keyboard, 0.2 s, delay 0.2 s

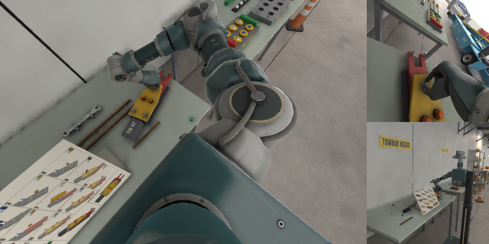R -153 576 420, 1 100 0, 86 -1 51, 4, tips 15 34 124, 16 61 125, 6 45 62, -10 42 56, -22 42 51. Base. Head -49 69. Camera 639, 0 93 36, 100 0 0

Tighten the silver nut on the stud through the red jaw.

> w1 i1 e23 x4
